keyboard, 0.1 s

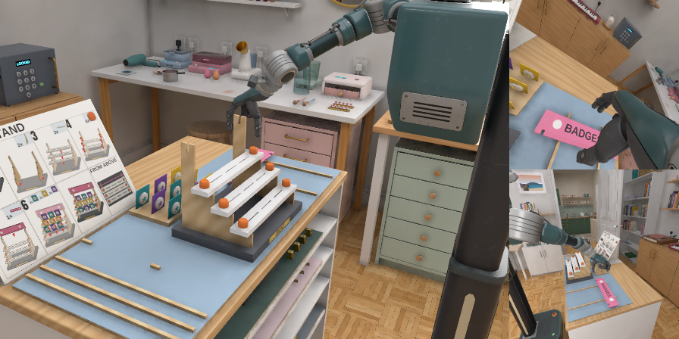R -10 467 1354, 0 100 -2, -81 1 59, 80, tips 15 -1 125, 24 94 125, 7 94 125, -10 40 66, -21 39 60. Base. Camera 624, 2 40 92, 100 -4 0

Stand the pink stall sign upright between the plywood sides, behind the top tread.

> d2 f18 w12 q2
